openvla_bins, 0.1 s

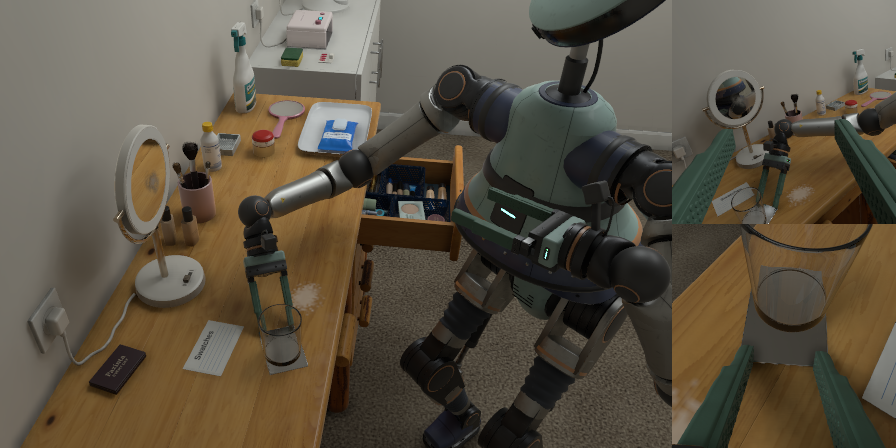R -119 196 1250, 21 97 -14, -96 17 -22, 48. L 204 -25 891, -71 -38 59, 70 -36 61, 80. Camera 939, 1 -79 -62

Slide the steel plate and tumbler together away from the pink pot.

128 128 128 128 128 128 153 128 128 128 128 128 128 255
